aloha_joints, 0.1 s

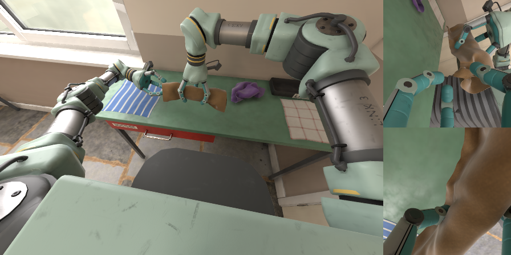R joints 103 0 -100 74 -106 101 40, 515 73 865, 0 1 -100, -100 -1 0, 48, tips 0 0 142, 36 32 146, -36 30 146. L joints 68 38 -70 39 -74 129 -142, 547 227 851, -24 -96 -15, 6 -17 98, 33, tips 0 45 147, 12 -7 147, -12 -7 147. Torso joints 223. Base. Head 10 56. Camera 97 14 1247, 55 9 -83, 17 -99 0
[1.188, 0.664, -1.217, 0.684, -1.286, 2.254, -2.487, 0.23, 0.000, 0.045, 0.147, 0.012, -0.007, 0.147, -0.012, -0.007, 0.147, 1.795, -0.004, -1.745, 1.292, -1.851, 1.758, 0.706, 0.34, 0.000, 0.000, 0.142, 0.036, 0.032, 0.146, -0.036, 0.030, 0.146, 0.223, 0.000, 0.000, 0.000, 0.173, 0.976]

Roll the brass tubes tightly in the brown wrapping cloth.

[1.148, 0.685, -1.163, 0.809, -1.232, 2.124, -2.357, 0.23, 0.000, 0.045, 0.147, 0.012, -0.007, 0.147, -0.012, -0.007, 0.147, 1.797, -0.004, -1.745, 1.289, -1.848, 1.762, 0.702, 0.35, 0.000, 0.017, 0.131, 0.036, 0.020, 0.146, -0.036, 0.020, 0.146, 0.223, 0.000, 0.000, 0.000, 0.172, 0.976]
